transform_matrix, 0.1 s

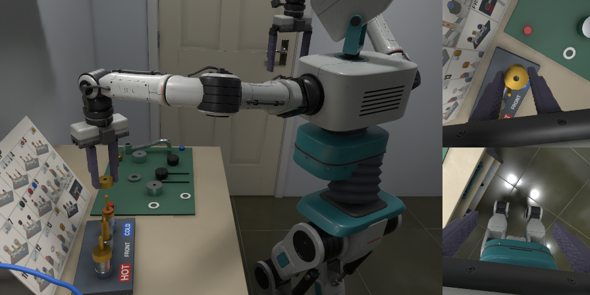R 302 40 361, 0 0 -100, 0 -100 0, 128. L 177 711 149, 0 0 -100, 21 -98 0, 41. Base. Camera -692 910 685, 76 -48 -45, -51 -86 6
right matrix: 1.000 0.000 -0.001 0.302 0.000 -1.000 0.001 0.040 -0.001 -0.001 -1.000 0.361; gripper: 0.128
left matrix: 0.978 0.209 0.004 0.177 0.209 -0.978 -0.004 0.711 0.003 0.005 -1.000 0.149; gripper: 0.041
base: 0.000 0.000 0.000

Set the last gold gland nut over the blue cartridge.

right matrix: 1.000 0.000 0.000 0.302 0.000 -1.000 0.002 0.040 0.000 -0.002 -1.000 0.362
left matrix: 0.985 0.175 -0.003 0.142 0.175 -0.985 0.002 0.720 -0.003 -0.002 -1.000 0.156; gripper: 0.035
